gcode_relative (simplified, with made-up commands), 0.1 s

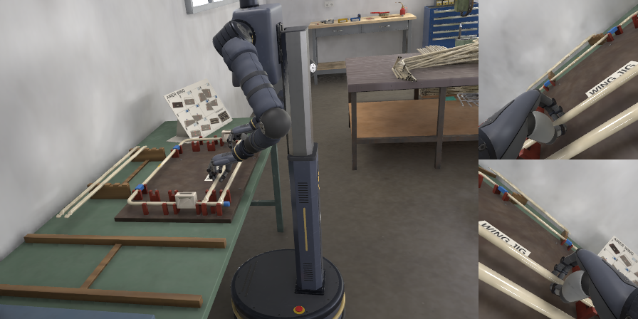R 216 -160 868, 34 1 -94, 94 2 34, 10, tips 15 35 125, 24 59 125, 6 60 125, -10 43 56, -22 42 51. L 210 159 869, 34 1 -94, -94 -2 -34, 9, tips 15 -34 125, 23 -58 126, 6 -58 125, -10 -43 56, -22 -42 51. Base. Camera -301 1628 1562, 25 -89 -37, -97 -23 -11

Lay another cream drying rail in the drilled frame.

T1 G91 G1 X-0.1 Y-0.4 Z-1.0 A0.0 B0.0 C0.0 S0.0
T2 G91 G1 X0.0 Y0.0 Z0.0 A0.0 B0.0 C0.0 S0.0
